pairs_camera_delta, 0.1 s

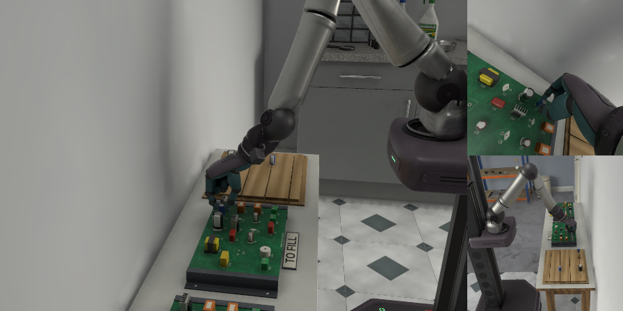R -27 115 1099, -3 92 40, -98 -10 15, 3, tips 15 35 124, 16 60 125, 7 45 63, -10 43 56, -22 42 51. Base. Camera 586, -1 -92 -39

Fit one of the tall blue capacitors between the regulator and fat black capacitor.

position x=+0 y=+5 z=+2 rotation rx=-0.1 ry=-0.1 rz=-0.1 grip=-3 thumb thumb_x=+2 thumb_y=+15 thumb_z=-5 index index_x=+2 index_y=-14 index_z=-5 middle middle_x=+0 middle_y=+0 middle_z=+1 ring ring_x=+0 ring_y=+0 ring_z=+0 little little_x=+0 little_y=+0 little_z=+0
